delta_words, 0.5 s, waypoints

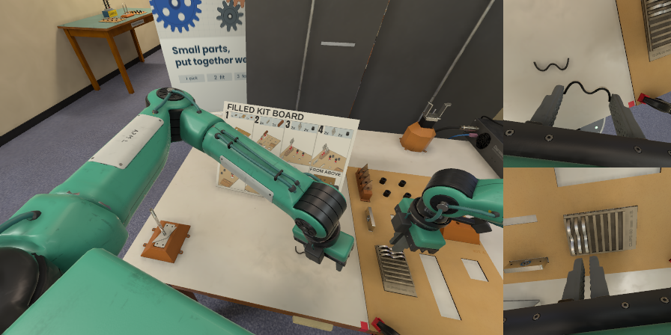R 366 525 261, -1 100 1, -14 0 -99, 8. L 170 509 222, 28 96 3, 76 -20 -62, 62. Base. Camera 1387, 0 70 72, 100 0 0

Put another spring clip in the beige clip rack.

R left 31 up 84 tipaway 2 ccw 45 tipleft 8 open 16 L right 61 up 27 away 36 tipaway 19 cw 25 tipright 31 close 5 B500500500
